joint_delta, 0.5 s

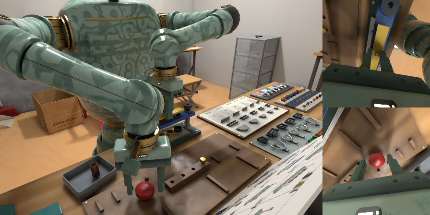R joints 108 32 -119 83 -102 78 -122, 564 -207 842, -1 0 -100, -54 -84 1, 58. L joints 107 10 -102 105 121 -94 30, 410 -17 906, 1 0 -100, -100 3 -1, 23. Torso joints 264. Base. Camera 857 -382 1199, -71 55 -43, 62 78 -2

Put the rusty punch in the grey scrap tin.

R606512526591516593617467 L549573526564561465500477 T499 B500500500
